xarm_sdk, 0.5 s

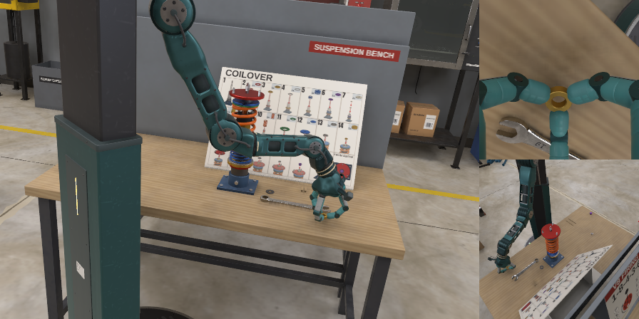R 490 -251 18, 0 0 -100, -71 70 0, 19, tips 0 -18 135, 15 9 135, -15 9 135. Base. Camera -572 -970 692, 64 67 -37, 75 -66 9
arm.set_servo_cartesian([490.5, -250.9, 18.4, 180.0, 0.0, -134.5])
arm.set_gripper_position(107)
arm.move_thumb(0.0, -18.2, 135.2)
arm.move_index(15.1, 8.7, 135.4)
arm.move_middle(-14.8, 8.5, 135.4)
base.move(0.0, 0.0, 0.0)

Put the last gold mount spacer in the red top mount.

arm.set_servo_cartesian([538.7, -203.6, 110.3, 180.5, -2.3, -129.1])
arm.set_gripper_position(21)
arm.move_thumb(0.0, -13.7, 132.7)
arm.move_index(8.0, 5.2, 130.8)
arm.move_middle(-7.6, 5.0, 130.8)
